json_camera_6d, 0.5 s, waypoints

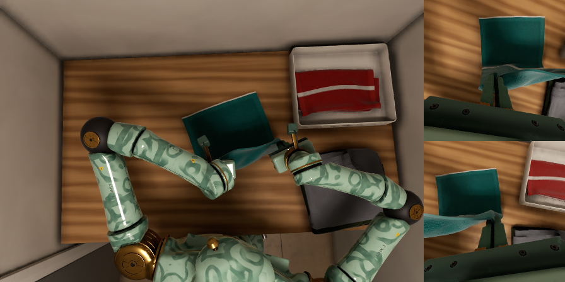R 208 13 997, -9 -26 96, 90 -43 -3, 3. L 3 69 981, -1 -9 100, 100 -9 0, 6. Base. Camera 2025, 0 -14 -99
{"right": {"position": [0.208, 0.013, 0.997], "rotation": [-0.425, -0.863, -0.274, 0.901, -0.434, -0.032], "gripper": 0.003}, "left": {"position": [0.003, 0.069, 0.981], "rotation": [-0.087, -0.992, -0.092, 0.996, -0.088, 0.005], "gripper": 0.006}, "base": [0.000, 0.000, 0.000]}

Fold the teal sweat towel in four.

{"right": {"position": [0.212, 0.025, 1.009], "rotation": [-0.436, -0.866, -0.246, 0.896, -0.443, -0.027], "gripper": 0.000}, "left": {"position": [0.007, 0.081, 0.992], "rotation": [-0.089, -0.995, -0.048, 0.996, -0.089, 0.003], "gripper": 0.007}, "base": [0.000, 0.000, 0.000]}
